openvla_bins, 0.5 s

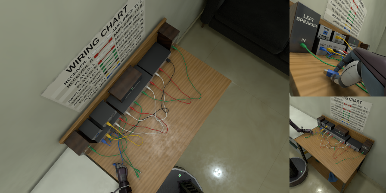R -181 438 1146, -44 -31 84, 10 -95 -30, 0, tips 12 30 103, 13 48 104, 5 37 57, -8 34 51, -18 34 46. Base. Camera 1240, 0 -24 -97

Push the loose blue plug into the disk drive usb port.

128 131 129 103 126 128 0 128 126 129 128 130 128 128 129 127 128 129 128 128 128 128 128 128 128
